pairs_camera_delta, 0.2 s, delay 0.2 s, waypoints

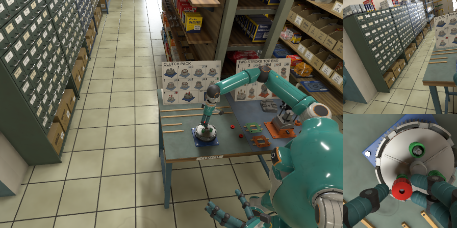R 210 48 1258, -4 70 71, -46 61 -64, 25, tips 0 -22 145, 12 21 146, -12 20 146. L 178 284 684, -55 -54 63, 78 -7 62, 126, tips 0 75 145, 12 -74 147, -12 -74 147. Base. Camera 1011, 4 -72 -70

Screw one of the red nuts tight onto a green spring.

R: position x=-2 y=+1 z=+0 rotation rx=+2.3 ry=-35.6 rz=-36.1 grip=-1 thumb thumb_x=+0 thumb_y=+0 thumb_z=+0 index index_x=+0 index_y=+0 index_z=+0 middle middle_x=+0 middle_y=+0 middle_z=+0 | L: position x=+1 y=+0 z=+0 rotation rx=-0.1 ry=-0.4 rz=-0.1 | base forward=+0 left=+0 turn_left=+0.0
